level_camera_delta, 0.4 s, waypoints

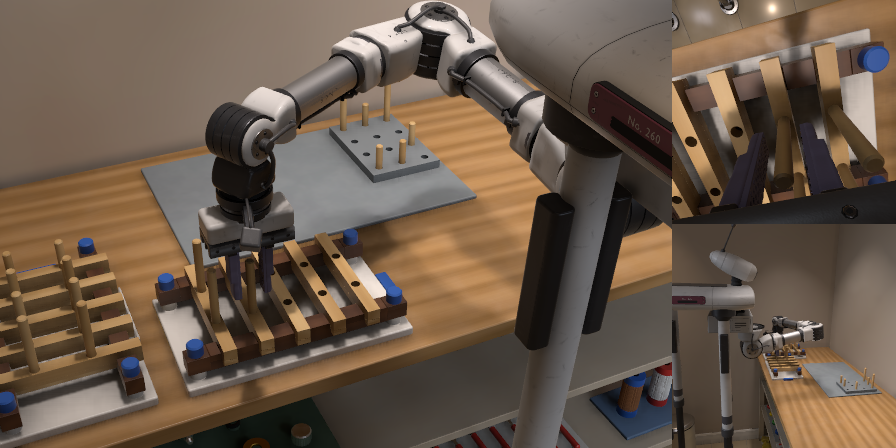R -112 751 949, 0 100 0, -92 0 -38, 29. Base. Camera 855, 0 57 82, 100 0 0

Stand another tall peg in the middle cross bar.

R500491500500500500500 B500500500
